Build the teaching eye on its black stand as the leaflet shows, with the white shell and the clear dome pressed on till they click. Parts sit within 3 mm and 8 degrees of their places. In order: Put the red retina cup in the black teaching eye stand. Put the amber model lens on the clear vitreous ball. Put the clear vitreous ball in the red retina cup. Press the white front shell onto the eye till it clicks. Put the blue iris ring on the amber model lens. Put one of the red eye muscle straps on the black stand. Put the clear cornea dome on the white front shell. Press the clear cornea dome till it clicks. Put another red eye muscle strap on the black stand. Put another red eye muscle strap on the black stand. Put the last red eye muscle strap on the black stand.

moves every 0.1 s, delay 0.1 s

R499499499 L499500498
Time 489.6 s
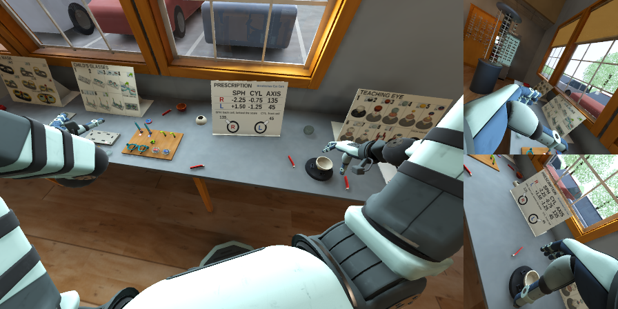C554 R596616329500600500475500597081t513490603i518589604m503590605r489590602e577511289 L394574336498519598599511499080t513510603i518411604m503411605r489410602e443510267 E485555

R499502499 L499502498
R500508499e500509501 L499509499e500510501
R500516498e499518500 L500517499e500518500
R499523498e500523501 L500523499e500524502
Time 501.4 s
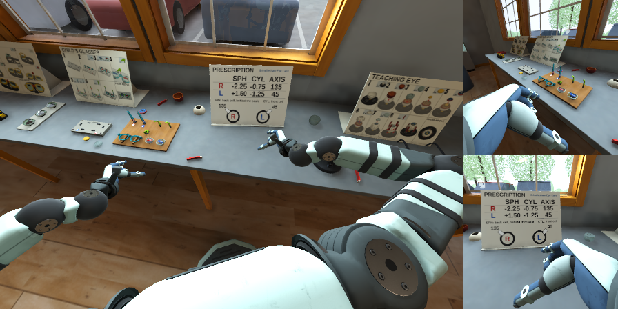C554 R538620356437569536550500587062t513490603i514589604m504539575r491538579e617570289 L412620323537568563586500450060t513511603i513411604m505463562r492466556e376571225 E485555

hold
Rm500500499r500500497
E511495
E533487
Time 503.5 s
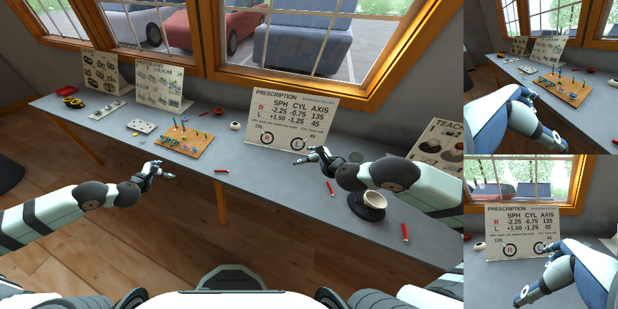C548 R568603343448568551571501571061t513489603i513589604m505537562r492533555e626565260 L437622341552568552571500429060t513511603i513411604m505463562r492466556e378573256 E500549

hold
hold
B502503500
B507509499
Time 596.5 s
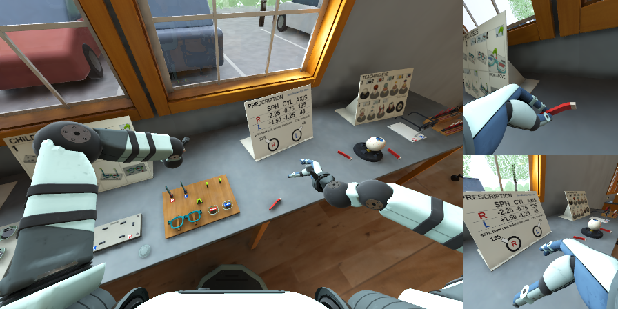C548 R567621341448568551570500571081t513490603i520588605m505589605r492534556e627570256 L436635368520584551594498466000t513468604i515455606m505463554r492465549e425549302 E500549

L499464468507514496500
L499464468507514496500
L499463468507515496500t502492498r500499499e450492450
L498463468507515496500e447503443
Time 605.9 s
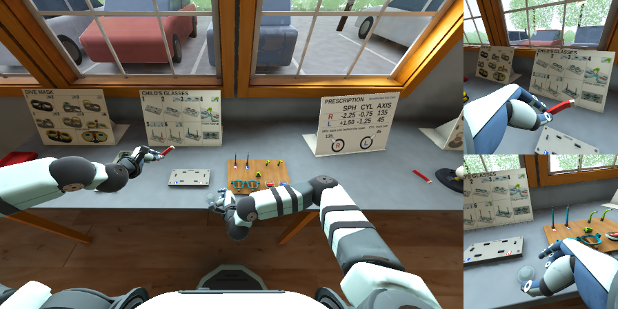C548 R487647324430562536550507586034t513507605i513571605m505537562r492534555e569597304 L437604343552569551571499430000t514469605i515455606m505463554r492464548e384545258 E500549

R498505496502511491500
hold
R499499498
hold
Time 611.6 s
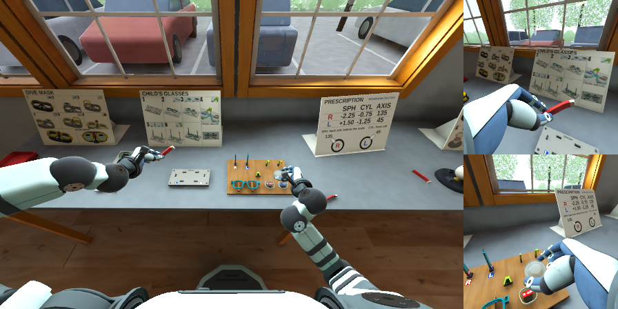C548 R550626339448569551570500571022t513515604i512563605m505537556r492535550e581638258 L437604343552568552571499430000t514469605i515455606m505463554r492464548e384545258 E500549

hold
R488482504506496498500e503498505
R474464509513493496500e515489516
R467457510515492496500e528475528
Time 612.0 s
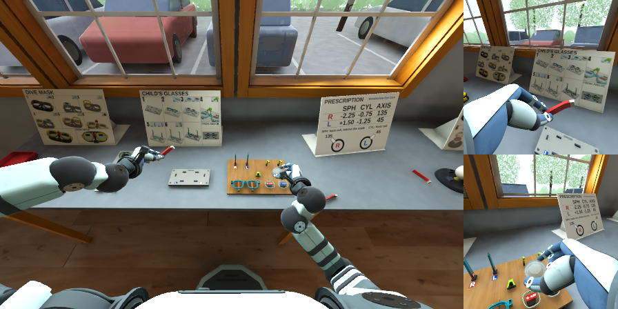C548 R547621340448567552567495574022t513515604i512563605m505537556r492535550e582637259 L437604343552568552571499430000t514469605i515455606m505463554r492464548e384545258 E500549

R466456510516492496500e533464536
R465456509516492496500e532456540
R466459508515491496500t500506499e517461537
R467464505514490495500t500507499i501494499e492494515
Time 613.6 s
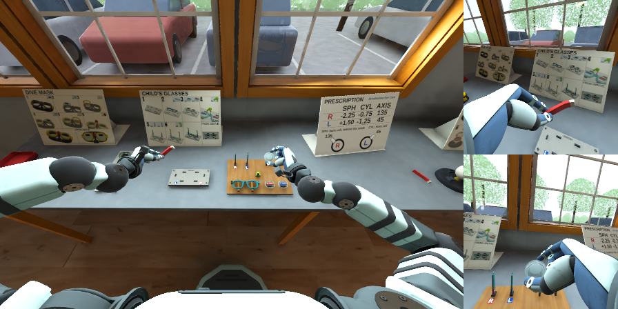C548 R541610346443564552546472585022t512515604i513563605m505537555r492535549e618598266 L437604343552568552571499430000t514469605i515455606m505463554r492464548e384545258 E500549

R542518492488513507500t501505500i501495500e515468485
R542518492488513507500m500500501r500500501
R543518493489514507500m500499501
R537516494490512506500i500495499m500499501
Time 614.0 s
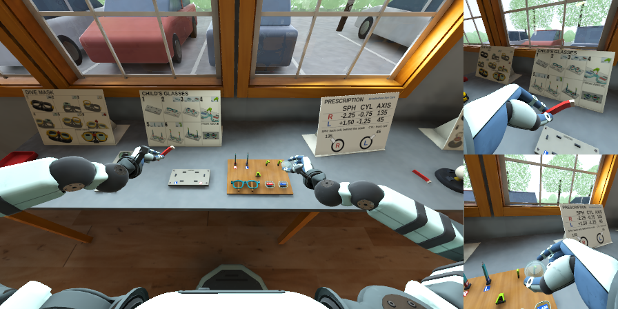C548 R560618343446567551564492577023t512515605i513563606m505537556r492535550e625584259 L437604343552568551571499430000t514469605i515455606m505463554r492464548e384545258 E500549

R522509496494507504500r500500501
hold
R500500499
hold
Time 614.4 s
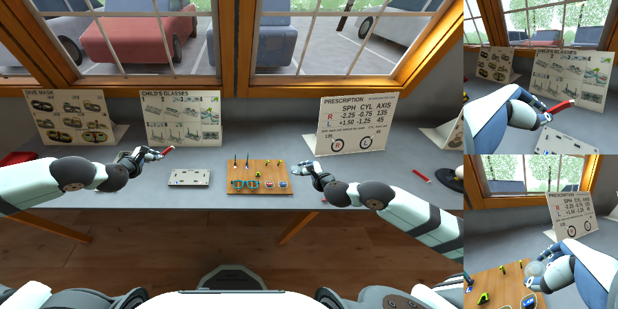C548 R568621342448568551570501571022t512515605i513563605m505537556r492535551e627580255 L437604343552568552571499430000t514469605i515455606m505463554r492464548e384545258 E500549

hold
B500496500
B499490500
B498484500
B498478500
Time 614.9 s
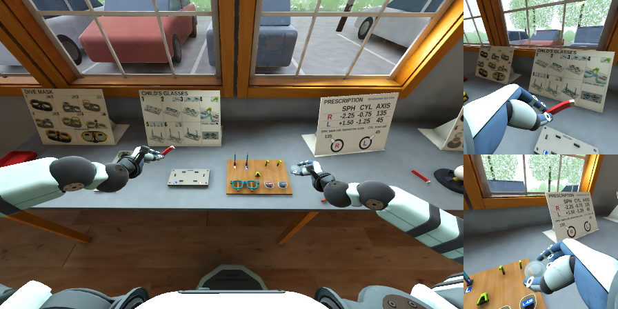C548 R568621342448568551570500571022t512515605i513563605m505537556r492535551e628580254 L437604343552568551571499430000t514469605i515455606m505463554r492464548e385545258 E500549

B498472500
B497466500
B496461500
B496456500
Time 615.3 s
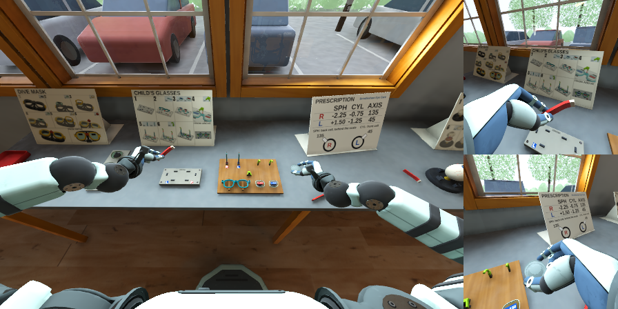C548 R568621342448568551570500571022t512515605i513563605m505537556r492535551e628580254 L437604343552568551571499430000t514469605i515455606m505463554r492464548e384545258 E500549

B496452499
B495448499
B494443500
B494439500
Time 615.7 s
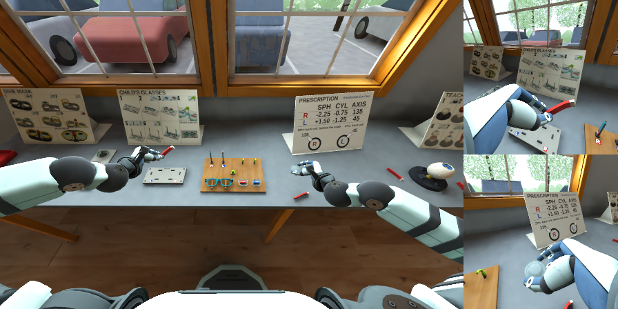C548 R568621342448568551570500571022t512515605i513563605m505537556r492535551e627580255 L437604343552568551571499430000t514469605i515455606m505463554r492464548e384545258 E500549

B494436500
B494434499
B494431499
B494430499
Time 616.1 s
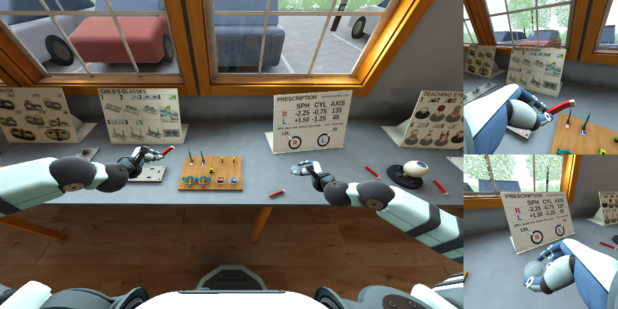C548 R568621342448568551570500571022t512515605i513563605m505537556r492535551e627580255 L437604343552568552571499430000t514469605i515455606m505463554r492464548e384545258 E500549

B493429500
B493428500
B493428500
B494427499
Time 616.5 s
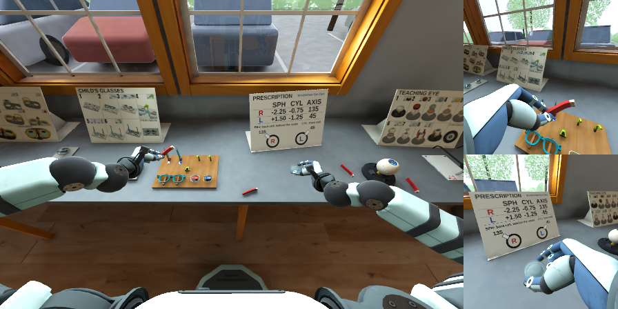C548 R567621342448568551570500571022t512515605i513563605m505537556r492535551e627580255 L437604343551569551571499430000t514469605i515455606m505463554r492464548e383545258 E500549

B494429499
B494430500
B494434500
B494436500
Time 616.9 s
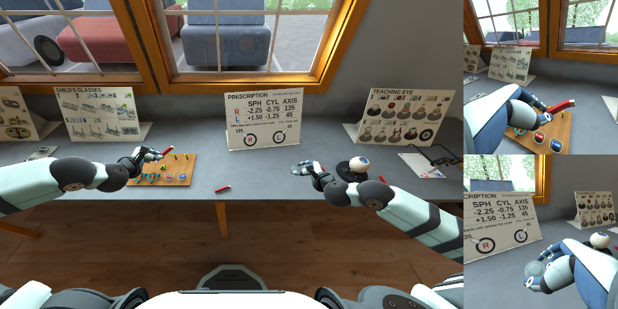C548 R567621342448568551570500571022t512515605i513563605m505537556r492535551e626580255 L437604343551569551571499430000t514469605i515455606m505463554r492464548e383545258 E500549

B494439499
B494442500
B495445500
B496451500
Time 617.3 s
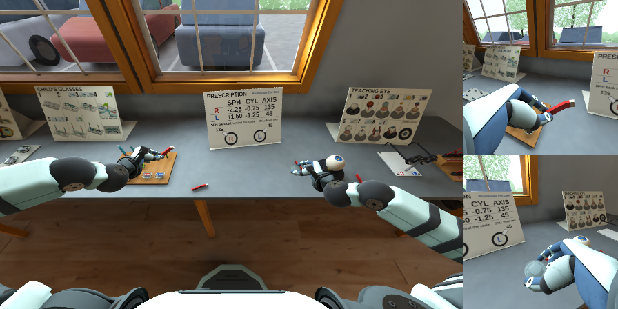C548 R568621342448568551570500571022t512515605i513563605m505537556r492535551e627580255 L437604343551569552571499430000t514469605i515455606m505463554r492464548e384545258 E500549

B496455499
B496460499
B496465500
B497471500
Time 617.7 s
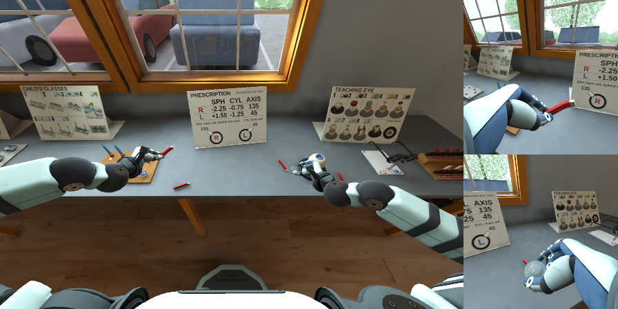C548 R567621342448568551570500571022t512515605i513563605m505537556r492535551e626580255 L437604343551569551571499430000t514469605i515455606m505463554r492464548e383545258 E500549

B498477500
B499482500
B499488500
hold
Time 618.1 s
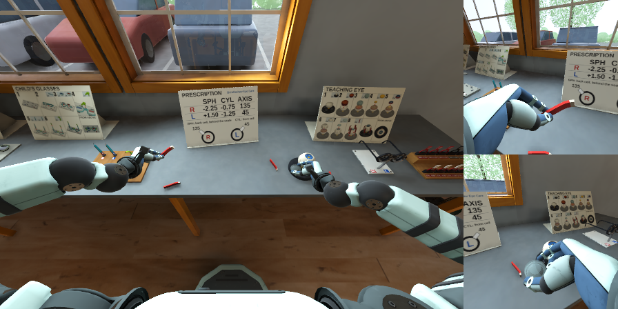C548 R567621342448568551570500571022t512515605i513563605m505537556r492535551e626580255 L437604343551569552571499430000t514469605i515455606m505463554r492464548e383545258 E500549

hold
hold
hold
hold
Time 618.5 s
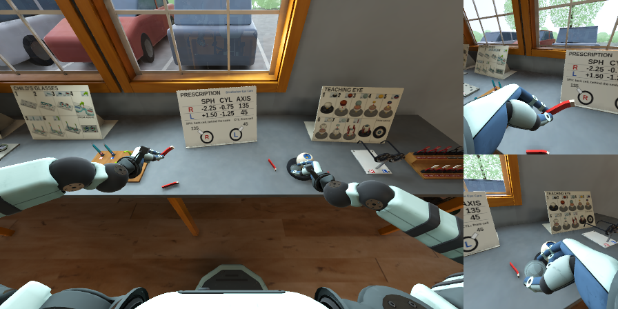C548 R568621342448568551570500571022t512515605i513563605m505537556r492535551e627580255 L437604343552568552571499430000t514469605i515455606m505463554r492464548e384545258 E500549

hold
R517499508
R532499516500499500500
R540500520
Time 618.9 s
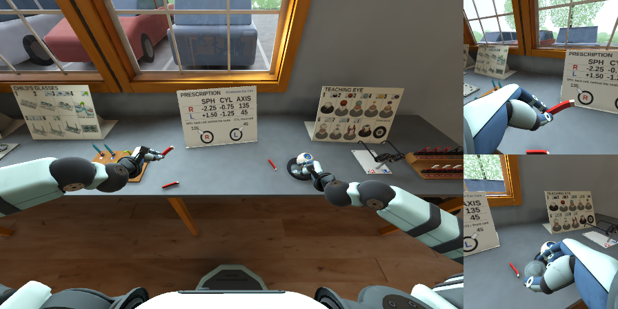C548 R570621343448568551570500571022t512515605i513563605m505537556r492535551e627580254 L437604343552569551571499430000t514469605i515455606m505463554r492464548e384545258 E500549

R540502520
R540504520501499500500
R539507520
R538509519
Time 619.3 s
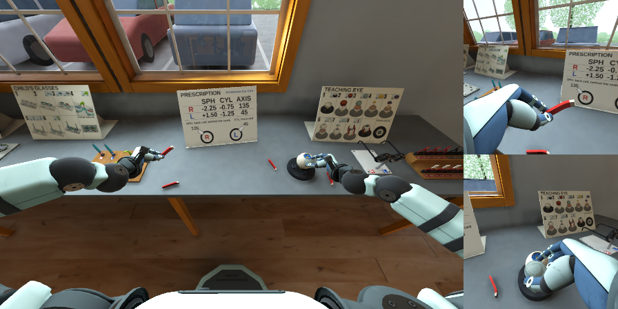C548 R587622352447568551569500572022t512515605i513563605m505537556r492535551e628577249 L437604343552568552571499430000t514469605i515455606m505463554r492464548e384545258 E500549

R535509518
R523505511
R508502503500500500500
R500499499
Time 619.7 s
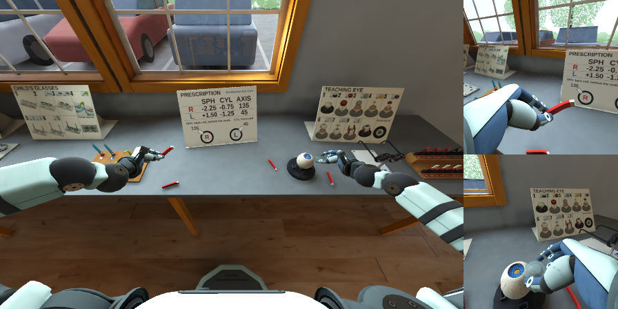C548 R601626359447568550569500573022t512515605i513563605m505537556r492535551e628578250 L437604343551569551571499430000t514469605i515455606m505463554r492464548e383545258 E500549

hold
hold
hold
R499499499
R498499499
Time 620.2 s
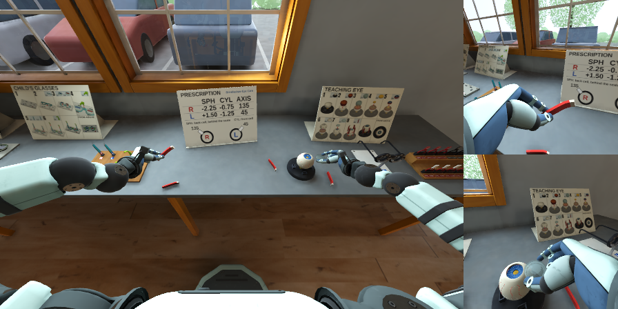C548 R601626359447568550569500572022t512515605i513563605m505537556r492535551e628578250 L437604343552568552571499430000t514469605i515455606m505463554r492464548e384545258 E500549

hold
hold
hold
R489501509500500501500
R478503518500500502500
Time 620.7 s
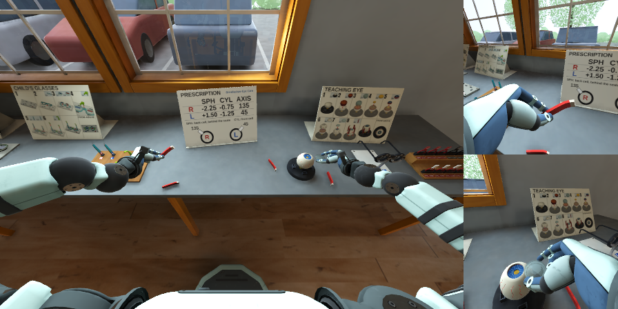C548 R601626359447568550569500572022t512515605i513563605m505537556r492535551e628578251 L437604343552569552571499430000t514469605i515455606m505463554r492464548e384545258 E500549

R477508519500500502500e491520523
R484511513500500501500
R492511506
R497507501t500504500i500497500m500500501
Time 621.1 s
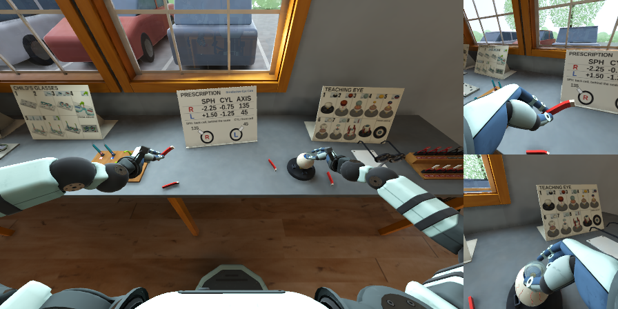C548 R593629366445567550569502573022t512515605i513563605m505537556r492535551e625585258 L437604343552569551571499430000t514469605i515455606m505463554r492464548e384545258 E500549

R500504498t500501500i500499500m500500501
Rt500499500i500501500m500500499
Rm500500499 Lt501493498i501509497
Rt500499500i500501500
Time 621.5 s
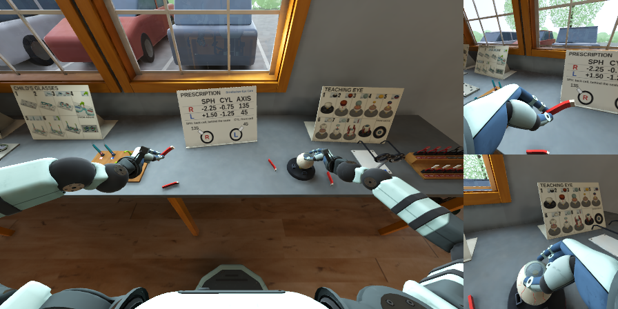C548 R592631367445567550569502573023t513514605i513564605m505537557r492535551e625586259 L437604343552568552571499430000t514469605i515455606m505463554r492464548e384545258 E500549

Rt500499500i500501500
Rt500497500i500503500
Rt500493500i500506500m500500502r500500501
Ri500506500m500500504r500499503
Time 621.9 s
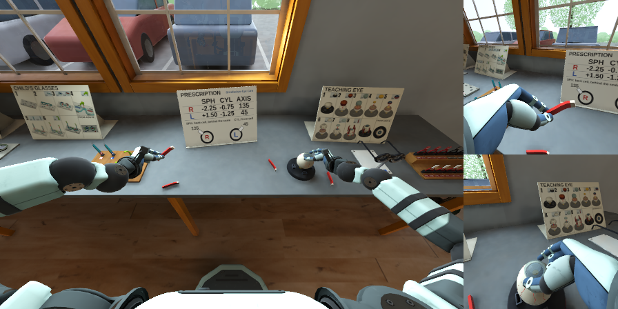C548 R592631367445567550569502573026t513513605i513565605m505537556r492535551e625586259 L437604343552569552571499430000t514469605i515456606m505463554r492464548e384545258 E500549

Rm500500505r500499504
hold
Rm500500502
Rm500500501r500500501
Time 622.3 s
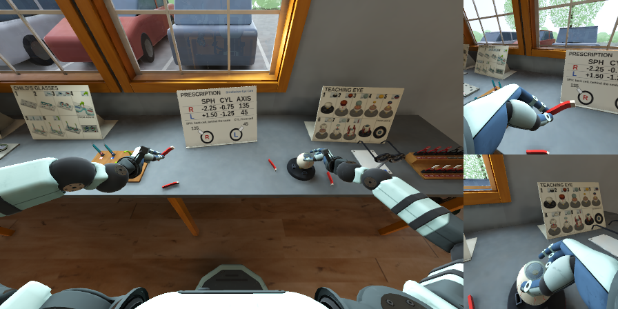C548 R592631367445567550569502573035t513507605i513571605m505536561r492534555e625586259 L437604343552569551571499430000t514469605i515456606m505463554r492464548e384545258 E500549

Rm500500501
Rt500501500
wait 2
R499490498500500501500
R499483497t500499500i500498500
R499486498t500503500i500495500
Rt500506500i500492500
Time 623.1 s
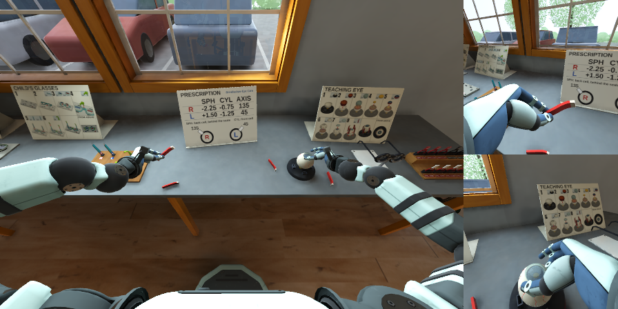C548 R592628366444566550569503573034t513507605i513571605m505536562r492534555e625584259 L437604343552569551571499430000t514469605i515456606m505463554r492464548e384545258 E500549

R500499499t500510500i500490500
Rt500510500i500489500
Rt500510500i500488500
Rt500510500i501489500
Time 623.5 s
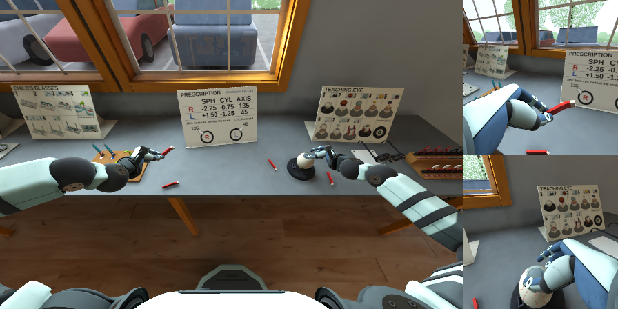C548 R592627366444566550569503573021t513515605i513560605m505536562r492534555e625584259 L437604343552569552571499430000t514469605i515456606m505463554r492464548e384545258 E500549

Rt500511500i500494500
Rt500505500i500496500
Rt500505500
R500500499
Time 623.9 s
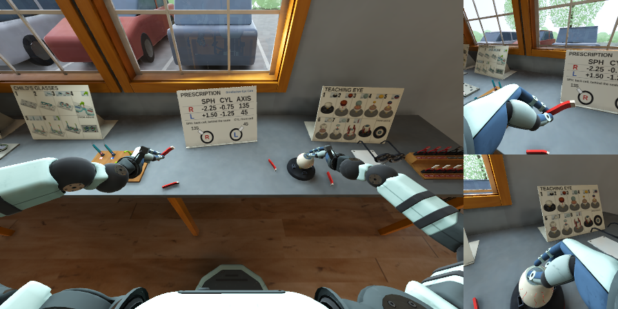C548 R592627366444566550569503573005t513526605i513551606m505536562r492534555e625584259 L437604343552569552571499430000t514469605i515456606m505463554r492464548e384545258 E500549

R500502499t500502499
R499505499
R499506499
R499507499
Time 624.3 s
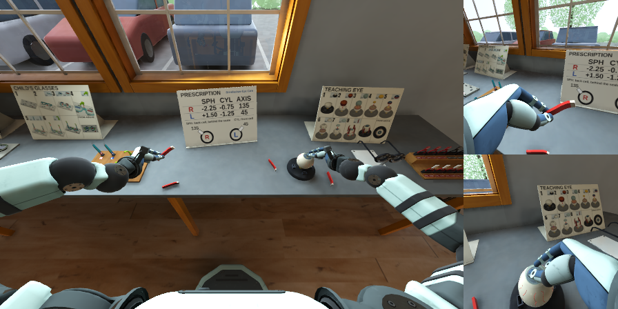C548 R592628367444566550569502573001t513529604i513549606m505536562r492534555e625584259 L437604343552569552571499430000t514469605i515456606m505463554r492464548e384545258 E500549

R499509498499500500500i500501500
R499512498i500502500
R499514498i499502500
R498516498i499503500
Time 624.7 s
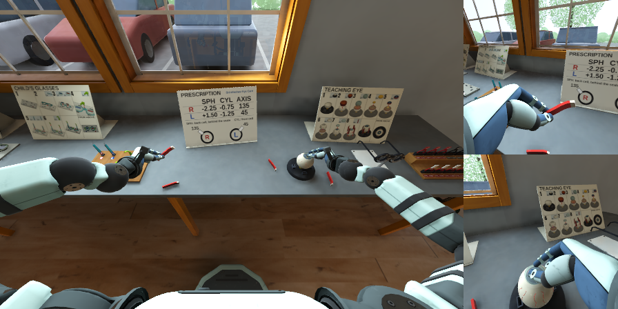C548 R592629367445565552569502572001t513528604i514548605m505536562r492534555e625585259 L437604343552568552571499430000t514469605i515456606m505463554r492464548e384545259 E500549

Rt499501500
Rt500503499i499500500
Rt500507498i500496499m500500498r500500498
Rm500500497
R498513497r500500497
